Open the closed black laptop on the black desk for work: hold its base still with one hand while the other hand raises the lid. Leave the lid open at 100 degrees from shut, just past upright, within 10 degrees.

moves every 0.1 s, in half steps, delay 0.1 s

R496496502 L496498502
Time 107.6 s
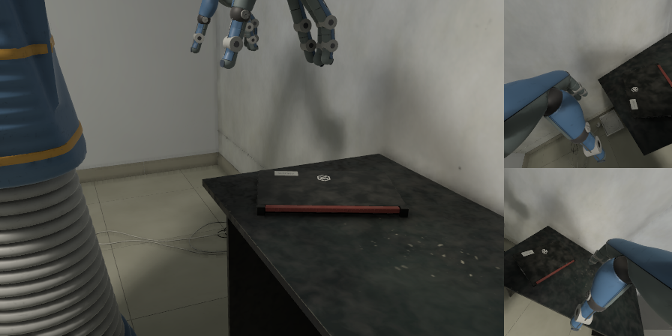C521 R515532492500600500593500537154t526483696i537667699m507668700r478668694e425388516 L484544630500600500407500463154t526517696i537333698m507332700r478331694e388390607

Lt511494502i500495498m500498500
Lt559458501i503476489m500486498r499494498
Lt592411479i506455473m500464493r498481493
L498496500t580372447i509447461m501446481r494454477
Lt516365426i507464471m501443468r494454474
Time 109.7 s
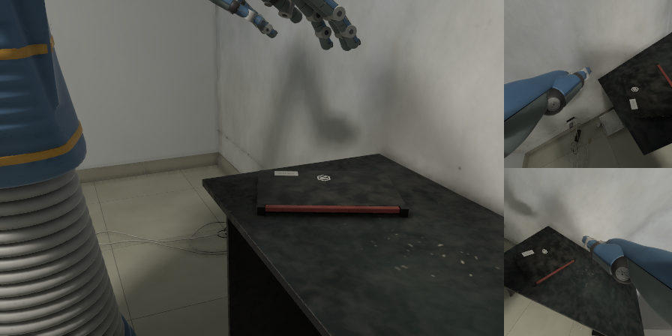C521 R514532492500600500593500537019t600659623i544690680m508719681r471714670e425388516 L484544630500600500407500463044t593335618i546276660m508255663r469269655e388390606

Rt506496501m500452488r503445490
Rm500480493r501475491
Rt501498500i500498499m500494498r500490495
Ri500496498m500494498r501491495
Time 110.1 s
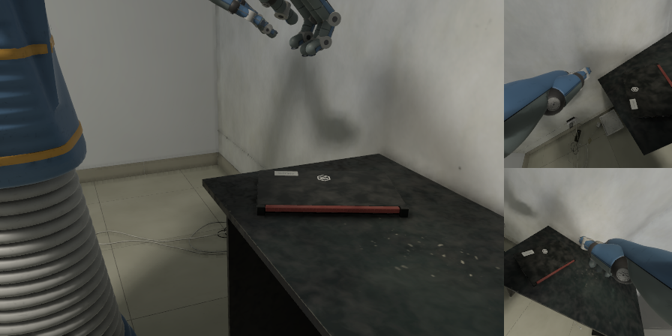C521 R514532492500600500593500537000t607654626i541630668m508637678r476631672e425388516 L484544630500600500407500463044t593335618i546276660m508255663r469269655e388390606

R498502512500498500500i500490493m500489492r501487490 L492504498500502498500
R497508532500496500500t499500500i500490493m500489492r501489491 L484514492498506498500
R498520562500492500500t496502500i500492495m500491494r500491494e513516522 L474532485498512498500
R497528590500488500500t494503499i500493496m500492496r500493496e514510508 L467546479496516498500
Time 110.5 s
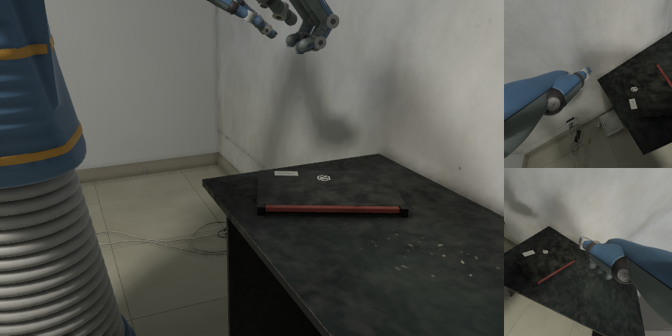C521 R515533494500600500592500538000t605652627i541621661m508626671r477617663e425388517 L484545629500600500407500464044t593335618i546276660m508255663r469269655e388390609

R497538610500484500500t492504499i500493496m500492496r500493496e520510505 L461560473494520498500
R496544618502484500500t492504499i500494496m500493496r500494496e526510493 L459566471494522496500
R498548622502482500500t506497501i500497500m500497500r500496500e534518503 L459570469494524496500
R498550622504482498500e542522499 L459572469494524498500
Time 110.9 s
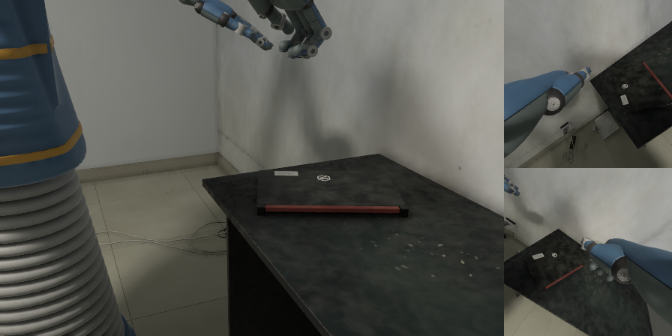C521 R515540511499600499589502545000t597657626i541612656m509616666r477609657e426389519 L478555625503600499403502475044t593335618i546276660m508255663r469269655e391393628

R498550622504482498500m500500502e548530511 L461572471492524498500
R496554618506482498500e554534508 L463572473492522498500
R498558618506482500500e557542520 L465574475492522498500
R499562616506482500500e562548516 L469576475494522498500
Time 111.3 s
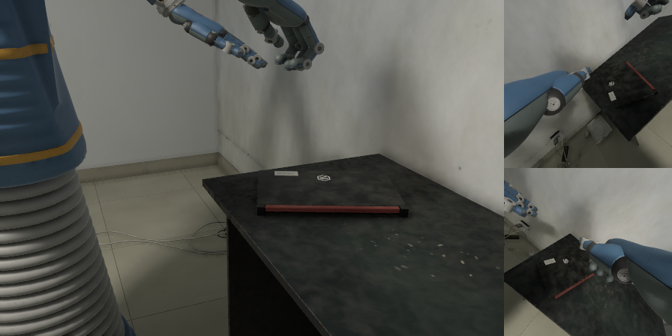C521 R515550533498600500584502555000t605653627i541611658m509615667r477607659e432393520 L472568619505600495401504490044t593335618i546276660m508255663r469269655e398404649

R499564614504482498500e561554528 L471578475494524498500
R499566612504482498500e565558524 L471580475494524498500
R499570610504484498500e561568538 L473578479494522496500
R497574608506484498500e565574534 L475580481494522496500
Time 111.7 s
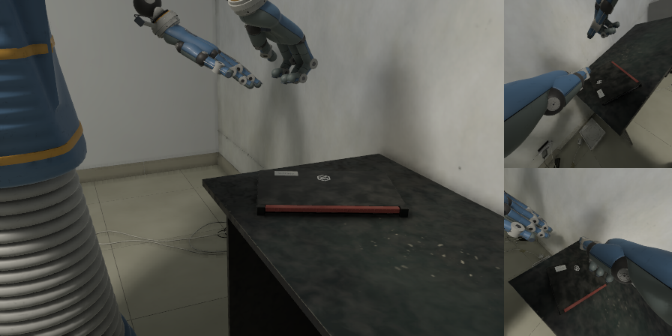C521 R515562553497600500577502564000t605652627i541611658m509615667r477607659e441401524 L467582615506600492400506505044t593335618i546276660m508255663r469269655e404420663

R497580604506482498500e565580536 L479580481494522496500
R497582600506482498500e561588542 L481582481494524496500
R499586596506482498500e563592536 L484582484494522496500
R499590594504484500500e563598532 L484584486494522496500
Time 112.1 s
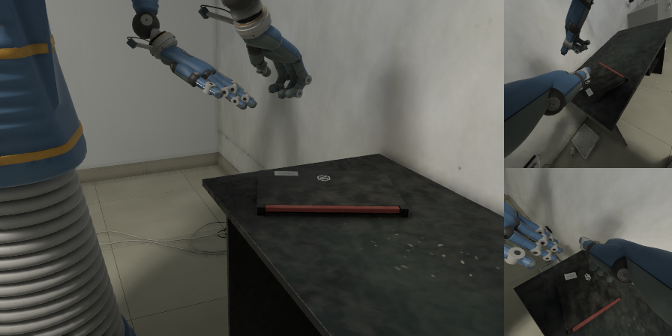C521 R515576573496600501570502571000t605652627i541611658m509615667r477607659e451413530 L463597611507599488402509520044t593335618i546276660m508255663r469269655e409438675

R499594590506484498500e559604534 L488584486494522496500
R499598586506484498500e551612542 L490586486494522496500
R496602580506482498500e557618528 L492588488494522496500
R496606576506484498500e560622516 L494588488494522496500
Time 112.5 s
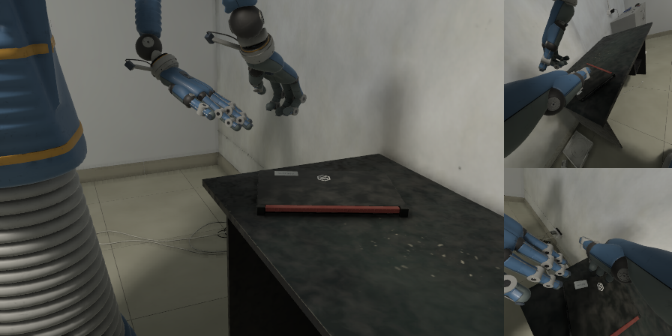C521 R515593589494600501562503578000t605652627i541611658m509615667r477607659e460429536 L461612608507599484407512534044t593335618i546276660m508255663r469269655e410457683

R498610570504484498500 L498588488494522496500
R498614562506484498500 L500588490494522496500
R498612554506484496500 L502584492494520494500
R497604546506486496500 L502578496496518494500
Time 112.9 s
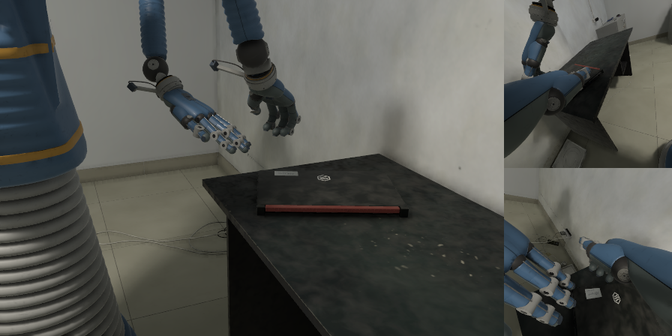C521 R514613603493600501553503585000t605652627i541611658m509615667r477607659e470449538 L461628605505598480413514547044t593335618i546276660m508255663r469269655e409476690

R497588534506488496500 L502564496496514494500
R497568522 L502548496498510496500
R500542510506496498500 L502530498498506496500
R500518504504498498500
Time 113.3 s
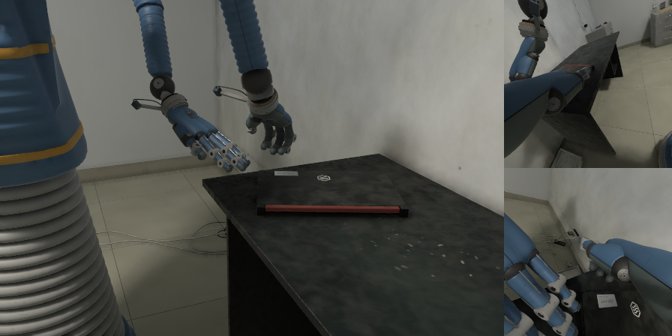C521 R514630611493600501546502589000t605652627i541611658m509615667r477607659e475468538 L461641605505597477419517556044t593335618i546276660m508255663r469269655e404493694

hold
R500498498
hold
hold
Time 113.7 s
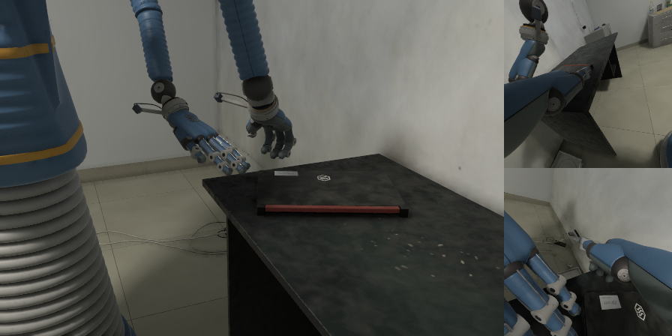C521 R514633611493600503545501589000t605652627i541611658m509615667r477607659e475471538 L461643605506597477420519557044t593335618i546276660m508255663r469269655e403496695

hold
hold
L498494494
hold
hold
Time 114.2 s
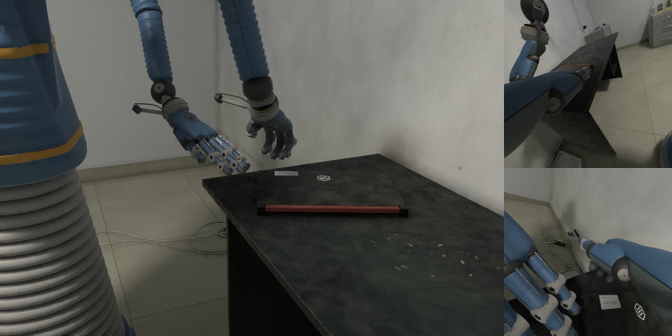C521 R514633611494600503545500589000t605652627i541611658m509615667r477607659e475471538 L461643605506597477420519557044t593335618i546276660m508255663r469269655e403496695

hold
R496516498 L504510498
R498536496 L510524500
R498548494 L512534500
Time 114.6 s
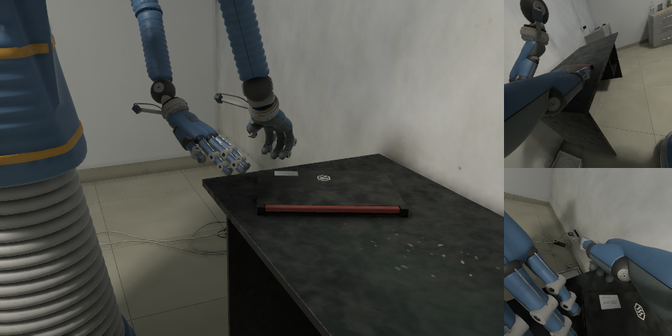C521 R515634611494600503545500589000t605652627i541611658m509615667r477607659e475472538 L462643605506597477420519557044t593335618i546276660m508255663r469269655e403496695

R502544492 L512530498
R498536492e500548502 L514520498
R496530492e500544504 L516510496
R494522494e500538502 L518502497
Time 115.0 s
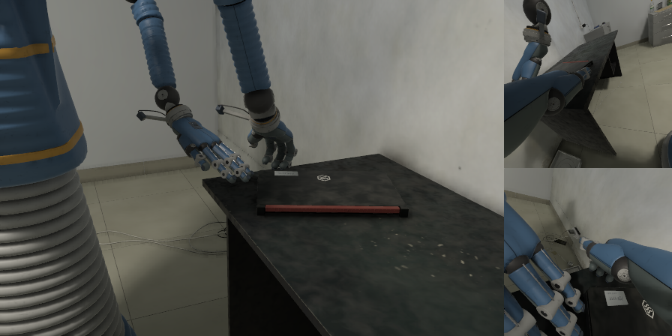C521 R515642610493600503545501589000t605652627i541611658m509615667r477607659e476480538 L464649605506597477420518557044t593335618i546276660m508255663r469269655e402503694

R496514494e504532494 L516500496e498518498
R496508496e506524492 L512496496500500500500e490520504
Re506524490
hold
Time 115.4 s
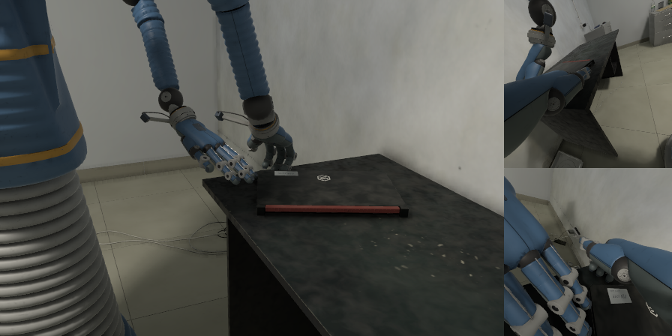C521 R515645610494600504545499589000t606652627i541611658m509614667r477607659e475483539 L467650605506597477420518557044t593335618i546276660m508255663r470270656e402505694

Lr499498498
hold
L500496496
Rm500502502 L500496496r498498497
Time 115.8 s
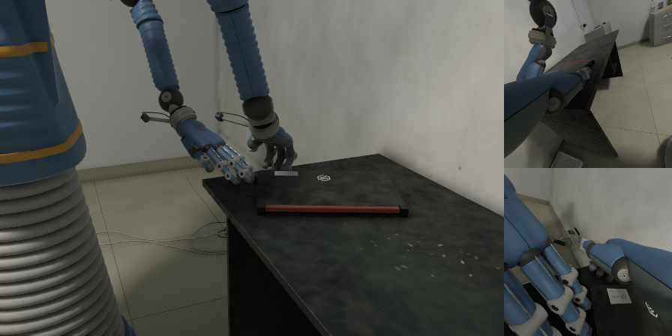C521 R516645611495600504545498589000t606652627i541611658m509614666r477607659e475483540 L467650605506597477420519557044t593335618i546276660m508255663r470270657e401505694

L500496496r498497496
Rm499502502 L500500496
Rm499502502 L500502496
L500506496
L502508496r498498497
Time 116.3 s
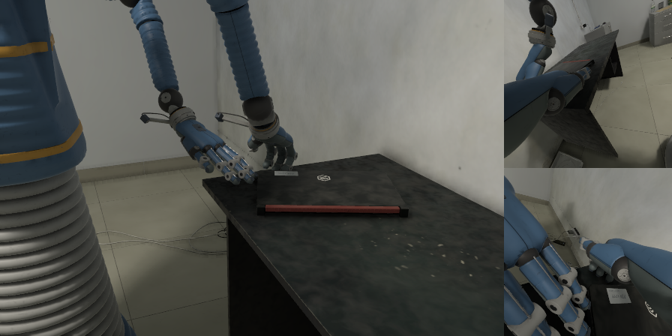C521 R516645610495600505545498589000t606652627i541611658m509614667r477607659e475483540 L467651605506597477420519557044t593335618i546276660m508255663r470269655e401506694

L502512496
L502514496r497499499
L500520498
Rm499502502 L500522496
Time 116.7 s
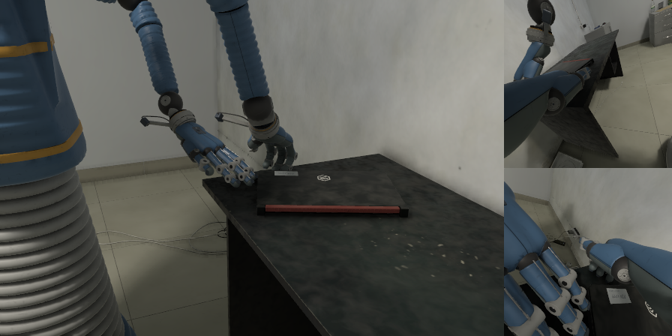C521 R516645610495600505545498589000t606652627i541611658m509615667r477607659e475483540 L467653605507597476420520557044t593335618i546276660m508255663r470267653e400509694

L500526496r497502502
L498528496r496503504
Lr496505506
Rm500501502 Lm500498498
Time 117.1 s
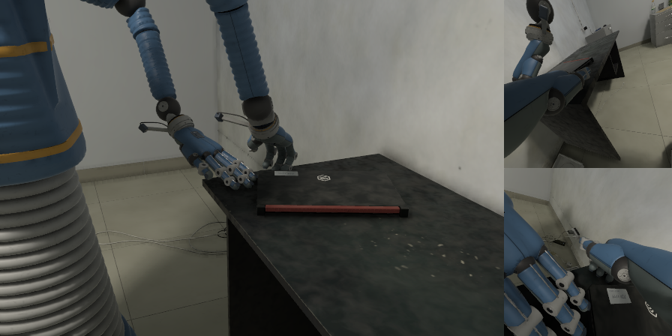C521 R516645610495600504545498589000t606652627i541611658m508615667r477607659e475483540 L467657605511596475421523556044t593335618i546276660m508255662r471263648e398514695

L500510498m500499498r495507508
Lr495508510
Rm500501501 L498508496m500502501r495510511
Li501495493m500502502r495511512
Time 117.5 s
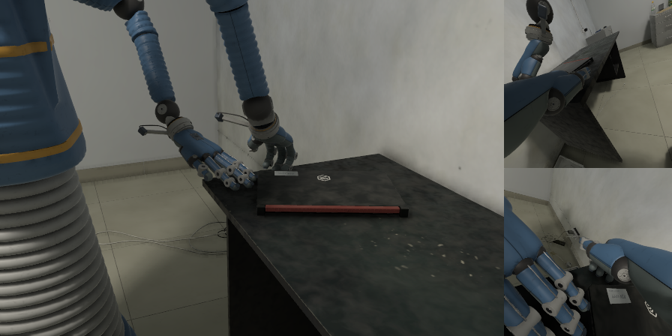C521 R516645610495600505545498589000t606652627i541611658m508615668r477607659e475483540 L467658605513596475421525557045t593335618i546276660m508253660r470262647e396516695

Lr495513515
R488504494 Li500501500r495511513
R488496484 Li500501500r495512513
R489488474m500501500 Li500495493r495514515
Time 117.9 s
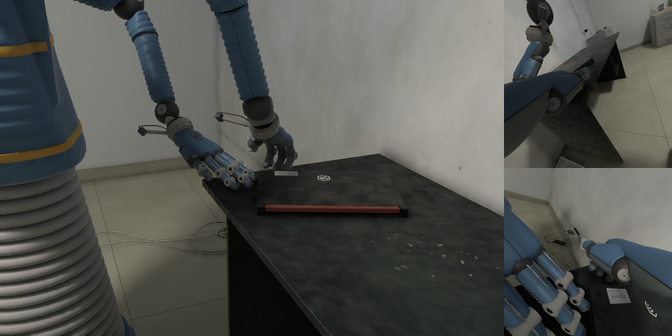C521 R516645610495600505545498589000t606652627i541611658m509615668r477607659e475483540 L468657605514596475422526557043t593335618i546276661m508255662r470264650e397516695

R491488470 Li501492490r496515516
R493490474 Li501491489r496515516
R493494480m500499499 Li501494493r496516516
R495496482 Li501496494r496516517
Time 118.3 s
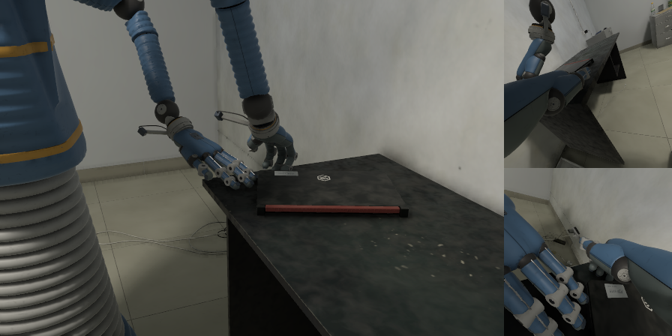C521 R515644607494600504545499589000t606652627i541611658m509616668r477608659e476481539 L468657604514596475422527557044t593335618i546275660m508255662r469266652e396516695

R494494488r501497499 Li500501500r496517517
R496490490r501495498 L492514500i500500499r496517517
R496484492 Li500501500r496517517
R498478490r500494498 Li501493491r496517517
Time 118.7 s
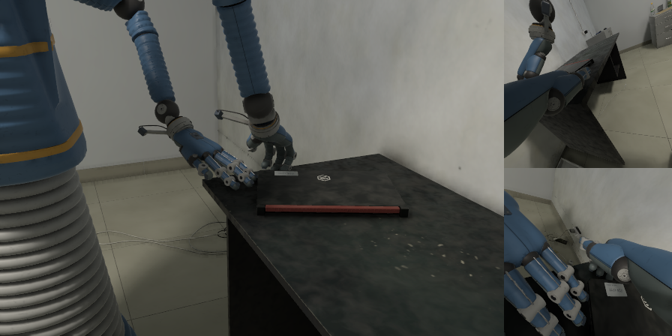C521 R514643606493600503544500590000t606652627i541611658m509615667r478611660e476479537 L468657604515596475422527557042t593335618i546278663m508255662r469267653e396516695

R500468490r500493497 Lr496517517
R500460488r500492497 Lr497518518
R502446490r500491494
R502434488r500490493 Lr497518518
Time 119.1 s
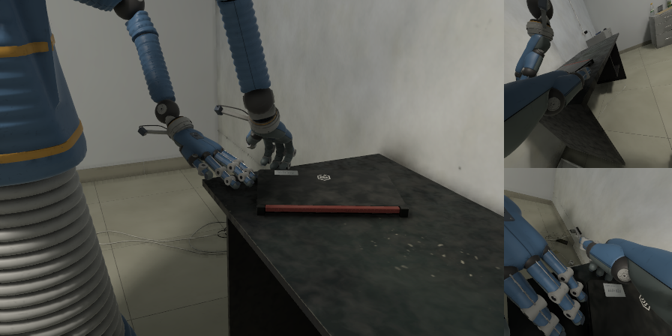C521 R514640605492600502543501590000t606652627i541611658m509615667r477612662e477476536 L469657604515596475422527557044t593335618i547276660m508255662r469268654e396516695

R502428488r500489492 Li500501500
R502428486r501489492 Li500496494r497518518
R502448488r501489492
Rr501490492
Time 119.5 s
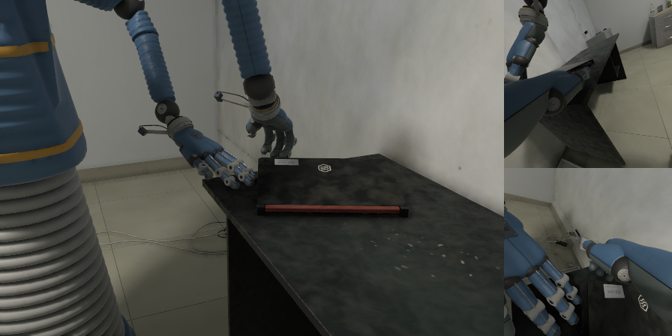C521 R514629605493600503544501590000t606652627i541611658m509615667r477609660e477466534 L469656604515596475422527557042t593335618i546278663m508255662r469268654e396516695

R500486492 Lr497518518
hold
hold
R502498504r500492494 L490518498r497517516
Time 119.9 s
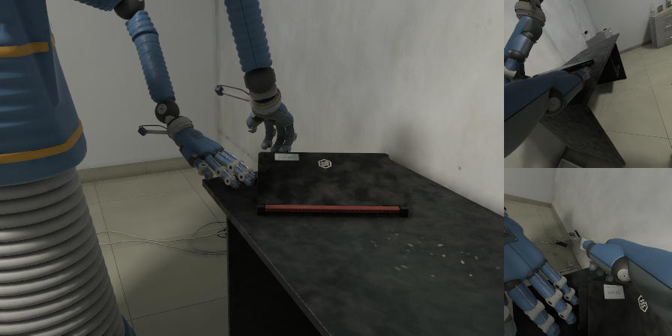C521 R514627604492600502544501590000t606652627i541611658m509615667r478607658e477464533 L469656604515596475423527557044t593335618i546276660m508255662r469268655e396516695

R504506514
R501518520 L490520500
R501526518 Lr497518517
R500528508r499500499 L490522500r498518517
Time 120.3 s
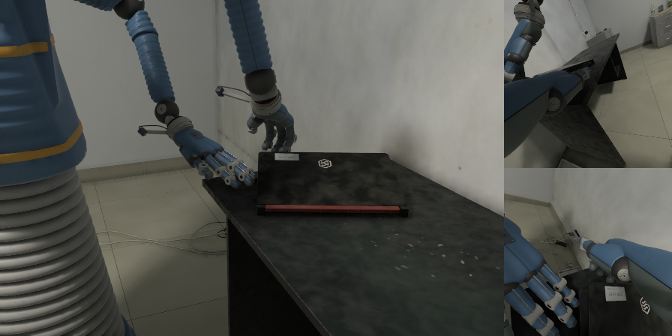C521 R515628606492600503544501590000t605652627i541611658m509615667r478600653e477466534 L469656604516596475422528557044t593335618i546276660m508255662r469269655e396516695

R500524498r499506505
R501514482r500507506 L490522498
R499508472r500506505 L490522500
R497506466
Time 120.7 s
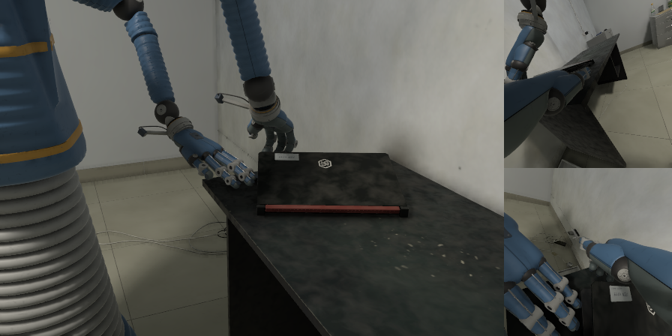C521 R515633607493600503545501589000t606652627i541611658m509615667r477604657e476470536 L469657604516595475423528557044t593335618i546276660m508255662r469269655e396517695

R495502468 L490522500
R495492476 L490524500
R497482482
R496464486
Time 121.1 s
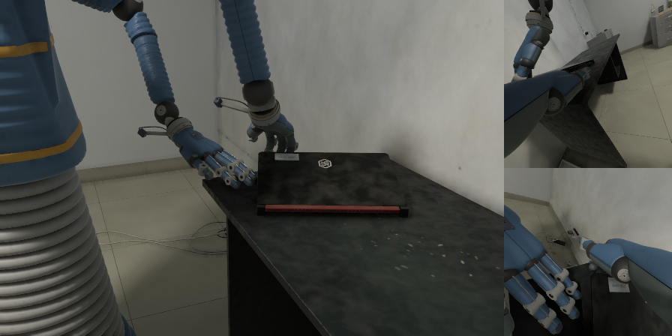C521 R515634602494600503545500589000t606652627i541611658m509615667r477607659e477469536 L469657604517595475423529557044t593335618i546276660m508255662r470268655e395517695

R496448484 L490522502
R497430476 Lr497519518
R499414468 L490520502
R497400456r501496496 L490520502r495520518
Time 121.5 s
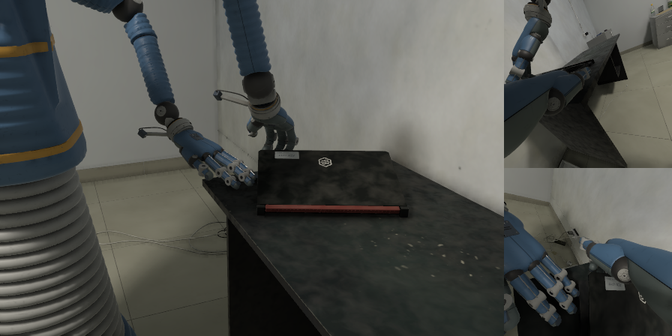C521 R514627599493600503545501589000t606652627i541611658m509615667r477610662e477463533 L469657605517595475423529557044t593335618i546276660m508255662r471268654e395518695

R498394444r501495495e491410458 L490520504
R498394434e492408444 L490520504r495520519
R496398424r500494495 L490520504
R497404416r500494495 L490520506r495521520
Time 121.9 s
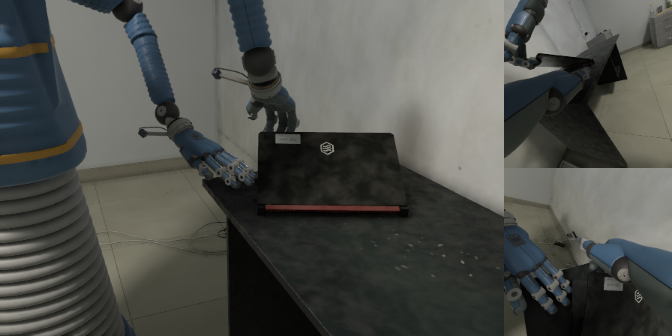C521 R514611591493600503545500589000t606652627i541611658m509615667r478610661e475446526 L469657605517595475423529557044t593335618i546276660m508255662r470268654e395518696

R497412408r500493495
R495420402r500493495 L492520506r494521520
R495428396r500493495
R495438390r500494495 L490522506r494522520
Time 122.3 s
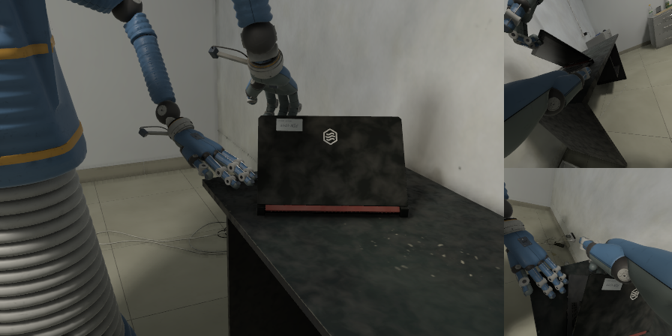C521 R514596576493600503544500590000t606652627i541611658m509615667r478608660e474431511 L469657605516595475424528558044t593335618i546276660m508255662r471268654e394518696

R493446386r500494495 L490522506
R496456380 L490522508r494522520
R494466380e492470422 Lr493522520
R496478382e494480430
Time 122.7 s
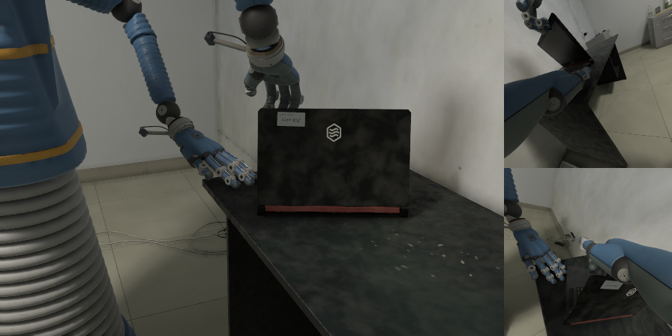C521 R513586557494600504544499590000t606652627i541611658m509615667r478607658e473422494 L469657605516595475424529558044t593335618i546276660m508255662r470269655e394518697

R495486390
R497494406
R496500422
R498502442
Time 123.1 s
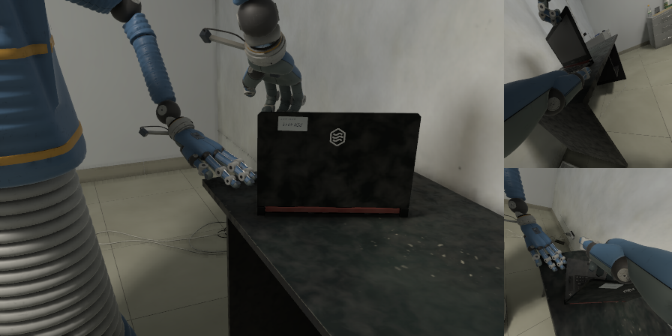C521 R512583539494600504543499590000t606652627i541611658m509615667r478607658e471418482 L469657605516595475424529559044t593335618i546276660m508255662r470269655e393519697

R497502458 Lr493522520
R499500474r500495498
R498500484
Lr493522521
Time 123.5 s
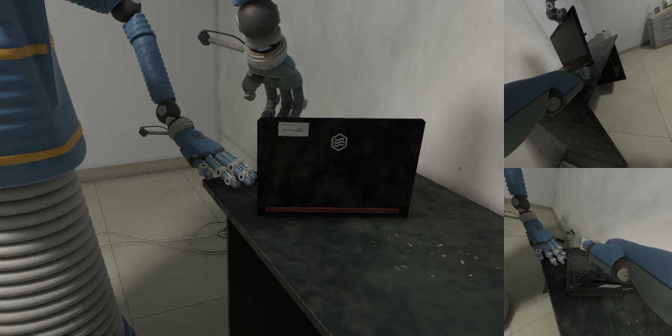C521 R512584532493600504543499590000t606652627i541611658m509615667r478607657e471418478 L469657605517595475424529559044t593335618i546276660m508255662r470269655e393519697

hold
Rr500495499
R498500494 L490518506
R500498508 L488498500r493521520
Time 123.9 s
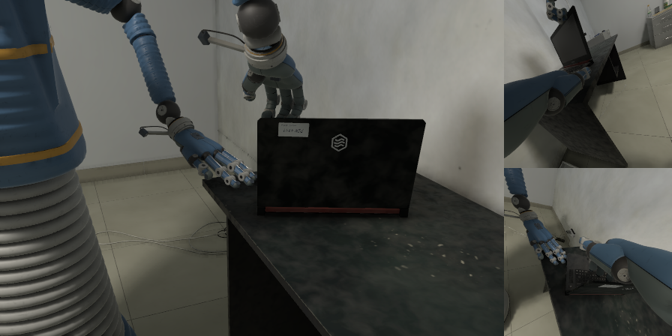C521 R512584532493600503543500590000t606652627i541611658m509615667r477606658e471418478 L469657605517595475424529559044t593335618i546276660m508255662r469269656e393519697

R499494526 L486474494
R495480540r500498499 L484452496r495520518
R489462550r500503501 L482438501r498519517
R479430545r500504502 L474420507r502503502
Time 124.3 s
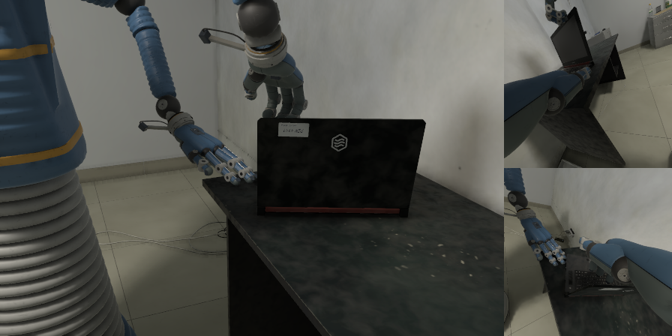C521 R513583535493600503545500589000t605652627i541611658m509615667r477602657e471417480 L468652604513596476422525558044t593335618i546276660m508255662r464282669e398511696

R467406537r500504502 L466400511r504487488
R453388523r500502501e430422504 L452392515r505481482
R440388514 L443394518
R430400506 L441404518r502492492
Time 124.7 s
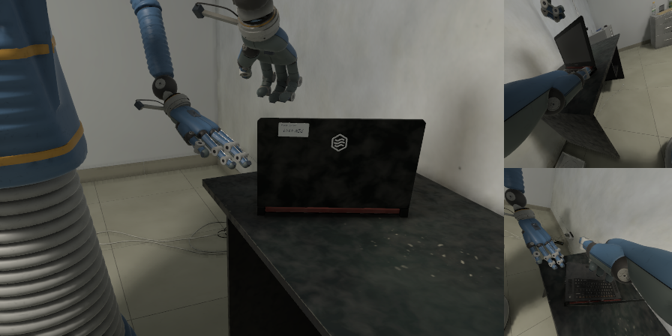C521 R508569542494600503545500589000t606652627i541611658m509615667r477607659e461405483 L463637607508597477420520556044t593335618i546276660m508255662r467276663e401491698

R428418502 L445414516
R436442498 L456434513
R452462499 L468452509
R470482499 L482474503
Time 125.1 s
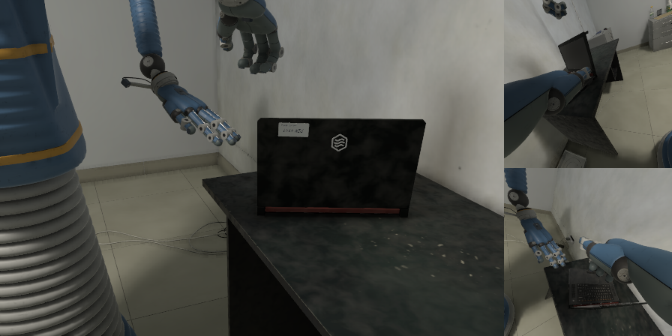C521 R496552543495600503545499589000t606652627i541611658m509615667r477607659e445392480 L453622610508597477420520556044t593335618i546276660m508255662r469268655e395476702

hold
hold
L498496498
hold
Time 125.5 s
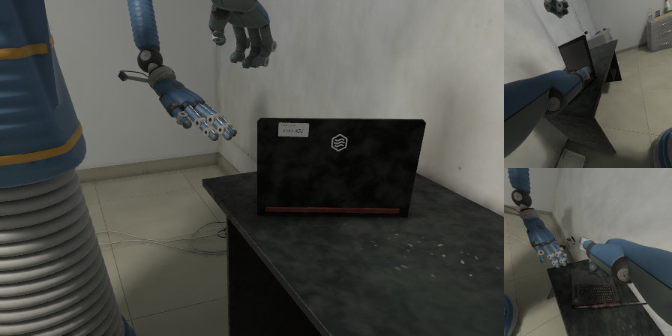C521 R493550543494600503545500589000t606652627i541611658m509615667r477607659e442390481 L451619611506597477420519557044t593335618i546276660m508255662r469268655e393473703

hold
hold
R496496498 L496498500
R494496496
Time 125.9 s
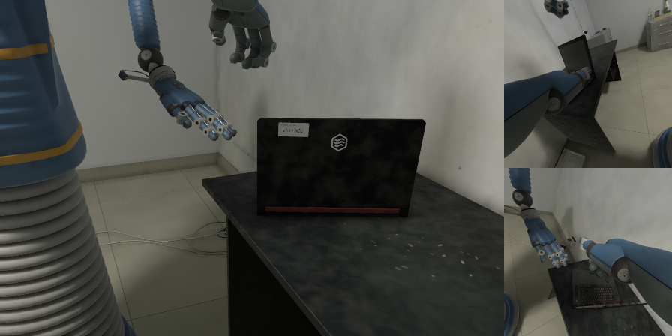C521 R493550543494600503545500589000t606652627i541611658m509615667r477607659e442390481 L451618611506597477420518557044t593335618i546276660m508255662r469268655e393472703

hold
hold
hold
hold
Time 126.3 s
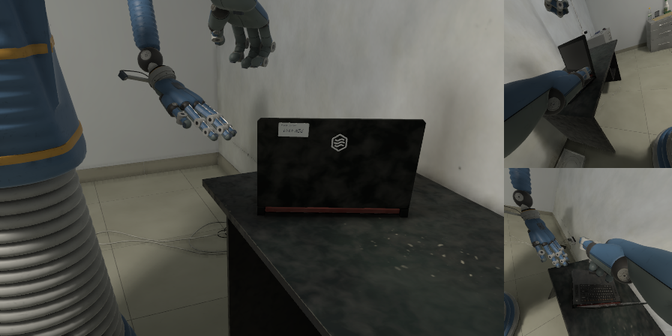C521 R492550542494600503545500589000t606652627i541611658m509615667r477607659e441390481 L451619611506597477420518557044t593335618i546276660m508255662r469268655e393473703

hold
R498498500
hold
hold
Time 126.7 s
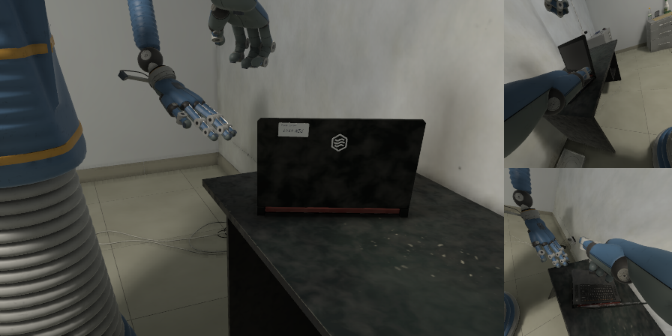C521 R492550542494600503545500589000t606652627i541611658m509615667r477607659e441390481 L451619611506597477420518557044t593335618i546276660m508255662r469268655e393473703

hold
hold
hold
hold
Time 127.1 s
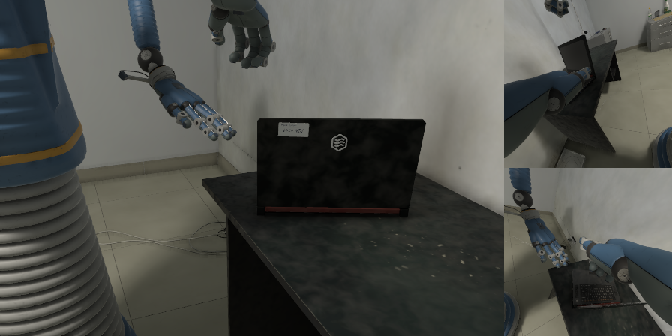C521 R492550542494600503545500589000t606652627i541611658m509615667r477607659e441390481 L451619611506597477420518557044t593335618i546276660m508255662r469268655e393473703

done
